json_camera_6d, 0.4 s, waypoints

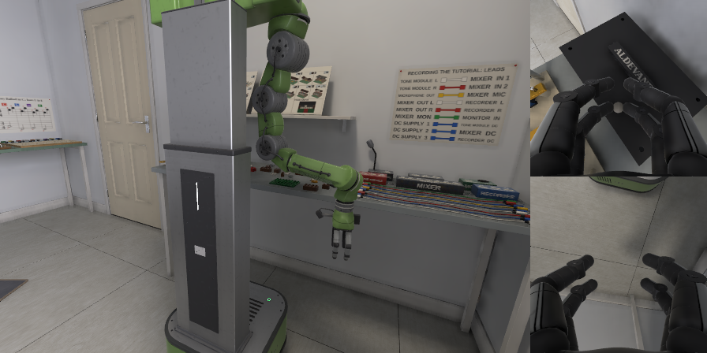R 259 254 851, -2 97 24, 23 -23 95, 60, tips 18 -38 147, 18 38 147, -18 38 147, -18 -38 147. L -375 -204 1689, -32 57 76, 89 -10 44, 10, tips 18 13 147, 18 -13 146, -18 -14 147, -18 14 147. Base. Camera 1107, 2 -97 -24
{"right": {"position": [0.259, 0.254, 0.851], "rotation": [-0.974, -0.075, 0.214, 0.226, -0.234, 0.946], "gripper": 0.060, "thumb": [0.018, -0.038, 0.147], "index": [0.018, 0.038, 0.147], "middle": [-0.018, 0.038, 0.147], "ring": [-0.018, -0.038, 0.147]}, "left": {"position": [-0.375, -0.204, 1.689], "rotation": [-0.329, -0.814, 0.480, 0.890, -0.097, 0.445], "gripper": 0.010, "thumb": [0.018, 0.013, 0.147], "index": [0.018, -0.013, 0.146], "middle": [-0.018, -0.014, 0.147], "ring": [-0.018, 0.014, 0.147]}, "base": [0.000, 0.000, 0.000]}

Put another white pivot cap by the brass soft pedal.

{"right": {"position": [0.259, 0.253, 0.851], "rotation": [-0.974, -0.075, 0.214, 0.226, -0.235, 0.945], "gripper": 0.060, "thumb": [0.018, -0.039, 0.147], "index": [0.018, 0.038, 0.147], "middle": [-0.018, 0.038, 0.147], "ring": [-0.018, -0.038, 0.147]}, "left": {"position": [-0.498, -0.209, 1.654], "rotation": [-0.546, -0.725, 0.420, 0.722, -0.153, 0.675], "gripper": 0.011, "thumb": [0.018, 0.013, 0.147], "index": [0.018, -0.014, 0.147], "middle": [-0.018, -0.008, 0.145], "ring": [-0.018, 0.008, 0.145]}, "base": [0.000, 0.000, 0.000]}
